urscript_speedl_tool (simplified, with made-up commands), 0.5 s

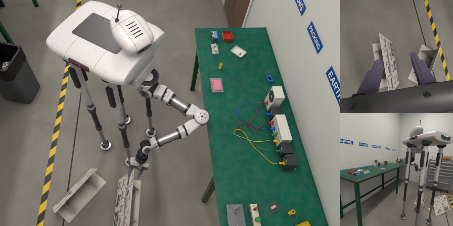R -165 1668 547, -34 79 -51, -92 -40 0, 50. Base. Camera 2375, 3 86 51, 100 -3 0

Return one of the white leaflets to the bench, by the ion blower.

speedl(in_tool([-0.125, -0.074, 0.189, -0.15, 0.00, -0.07]), a=5)
rq_move(140)
set_base([0.000, 0.000, 0.000])
